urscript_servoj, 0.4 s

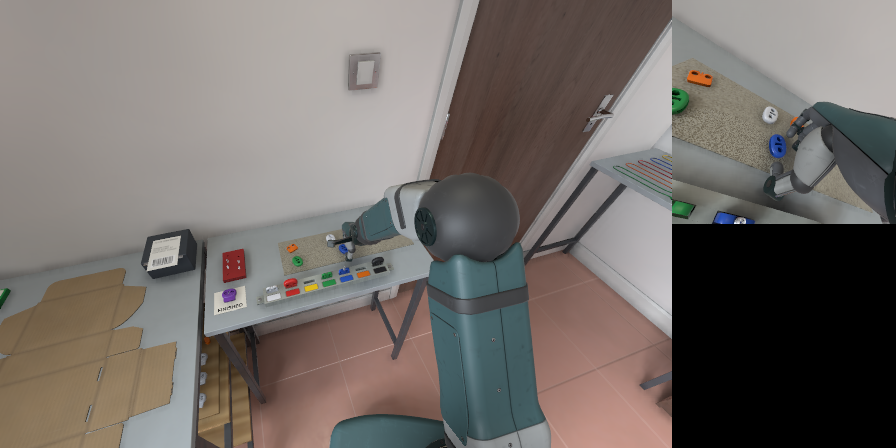R joints -21 31 111 0 11, 592 224 22, -2 12 -99, 98 20 1, 29, tips 16 16 107, 16 77 107, 7 44 74. Torso joints 507. Base. Head 7 44. Camera 22 183 683, 71 9 -69, 12 -99 0
servoj([-0.3613, 0.5456, 1.9299, 0.0024, 0.1945])
rq_move(178)
set_thumb([0.016, 0.016, 0.107])
set_index([0.016, 0.077, 0.107])
set_middle([0.007, 0.044, 0.074])
set_torso([0.507])
set_base([0.000, 0.000, 0.0000])
set_head([0.1245, 0.7669])

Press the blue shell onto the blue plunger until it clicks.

servoj([-0.3937, 0.5670, 1.8838, 0.0260, -0.2856])
set_index([0.015, 0.077, 0.107])
